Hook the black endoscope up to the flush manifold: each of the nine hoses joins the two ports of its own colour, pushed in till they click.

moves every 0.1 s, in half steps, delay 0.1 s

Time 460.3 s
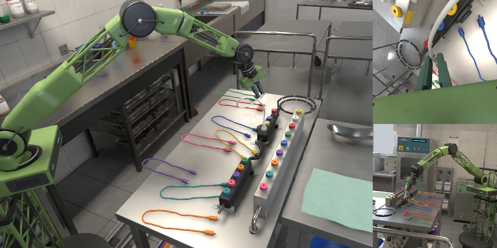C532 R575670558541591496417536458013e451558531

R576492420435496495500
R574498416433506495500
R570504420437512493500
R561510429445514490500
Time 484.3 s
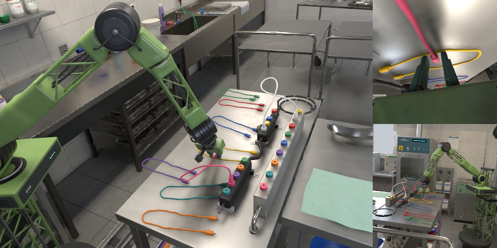C532 R512711507520589541410500543028e445552478

R500506502500500502472
hold
R500504500500500500500
R500500500
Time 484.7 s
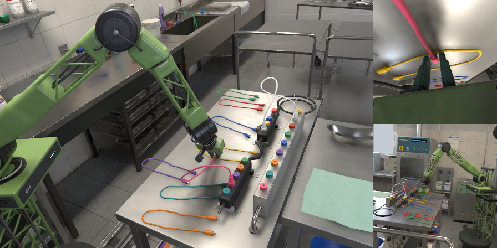C532 R512712507519589541410499543015e446553478

hold
hold
hold
hold
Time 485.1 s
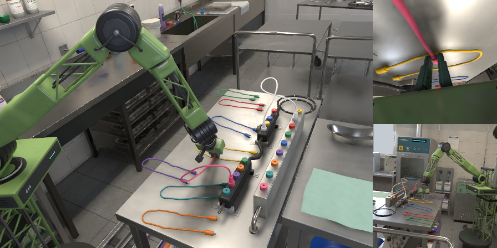C532 R512711507519589541410500543014e446553478

R500492500
R500482498
R501466492498498500500
R504452483496496498500
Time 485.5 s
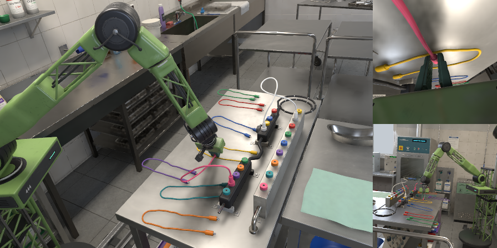C532 R512710507520589541410500543014e445552478

R511438473490492497500
R520432462485490495500
R529430451479486494500
R532430442475484493500
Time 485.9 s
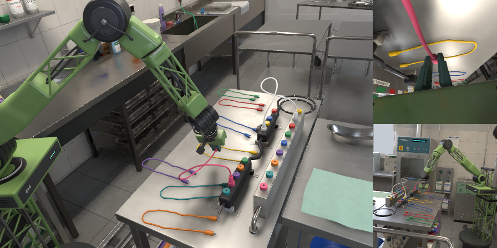C532 R515697502519591536408504538014e439543476

R534430442471482489500
R534432440469484489500
R536432440468486487500
R536434440468486487500
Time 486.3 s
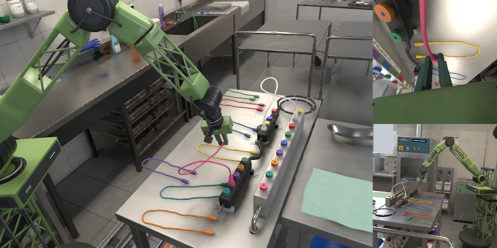C532 R522682489522596520405517524014e432534474

R536442436469486493500
R535456430468490503500
R537474416465494514500
R538488404460500522500
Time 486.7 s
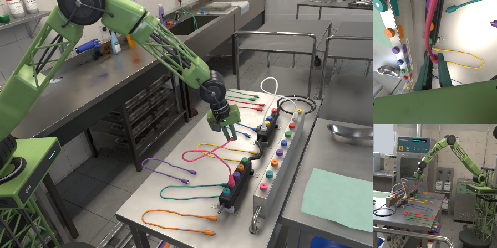C532 R529670475525597500404525510014e428530472

R539500391453506529500
R540504385445512532500
R538504385439518531500
R537504390436522525500
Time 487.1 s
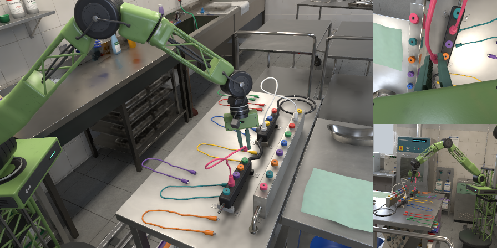C532 R537668452505595468401508508014e439543471

R532510402438522519500
R525516417445520514500
R516522440461514508500
R508528461476508504500
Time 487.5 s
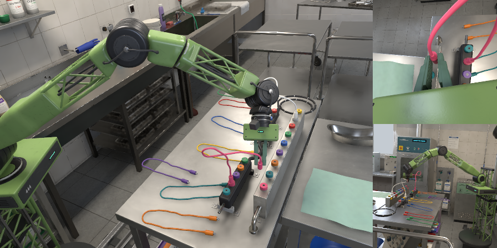C532 R544669431484572433403500523014e454566472

R500524480
R499520492496500500500
R498508496
hold
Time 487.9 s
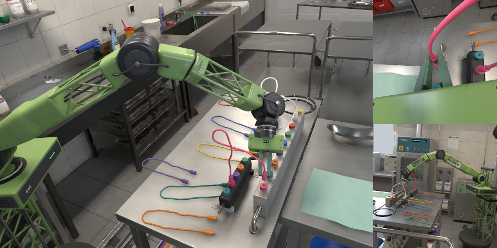C532 R545674425480564426403501526014e458575471

hold
hold
R500502502
R500508502498500502500
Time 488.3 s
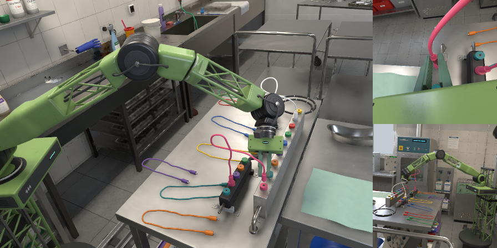C532 R545674425481564426403501526014e458575471

R500514502498500504500
R500516502
R500516500
R500518500
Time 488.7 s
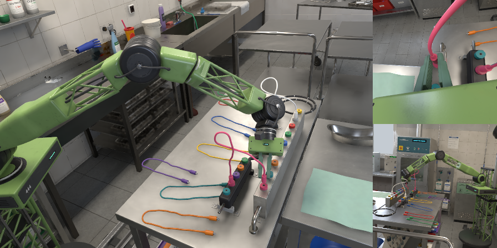C532 R545677425479563425403499526014e459577471

R502522500
R500522500
R500528500
R500536500
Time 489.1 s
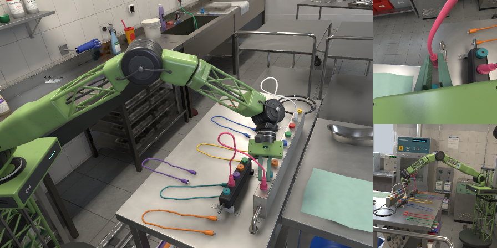C532 R545679425479563425403499526014e460580472

R500542500502500500500
R500538500
hold
hold
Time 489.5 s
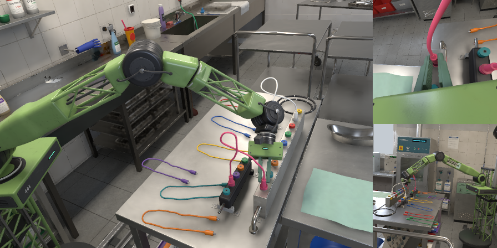C532 R545681425480561423403500526014e461581472

hold
R500518498
R500502498
R500498498
hold
